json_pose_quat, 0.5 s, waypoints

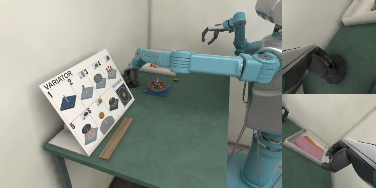R 534 -170 204, 34 5 -94, 93 15 35, 24, tips 15 27 124, 21 66 125, 4 66 125. L 748 318 21, 0 0 -100, -100 1 0, 23, tips 15 -26 124, 21 -64 125, 4 -64 126. Base. Camera -22 1084 565, 58 -64 -50, -74 -67 0
{"right": {"position": [0.534, -0.170, 0.204], "rotation": [0.116, 0.639, 0.749, 0.132], "gripper": 0.024, "thumb": [0.015, 0.027, 0.124], "index": [0.021, 0.066, 0.125], "middle": [0.004, 0.066, 0.125]}, "left": {"position": [0.748, 0.318, 0.021], "rotation": [0.003, -0.705, 0.709, 0.000], "gripper": 0.023, "thumb": [0.015, -0.026, 0.124], "index": [0.021, -0.064, 0.125], "middle": [0.004, -0.064, 0.126]}, "base": [0.000, 0.000, 0.000]}

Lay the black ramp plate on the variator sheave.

{"right": {"position": [0.533, -0.170, 0.204], "rotation": [0.115, 0.637, 0.750, 0.133], "middle": [0.004, 0.065, 0.125]}, "left": {"position": [0.749, 0.317, 0.029], "rotation": [0.004, -0.708, 0.707, -0.001], "gripper": 0.008, "thumb": [0.015, -0.041, 0.120], "index": [0.020, -0.056, 0.122], "middle": [0.004, -0.058, 0.124]}}
